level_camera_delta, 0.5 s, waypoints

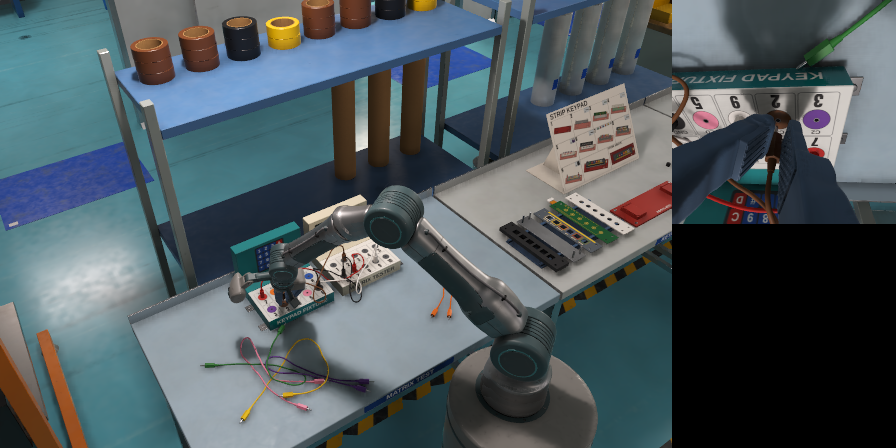R -200 1272 1243, -13 92 37, -97 -5 -22, 10. Base. Camera 1347, -2 63 78, 100 3 0

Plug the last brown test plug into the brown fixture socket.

R500509499499500500490 B500500500
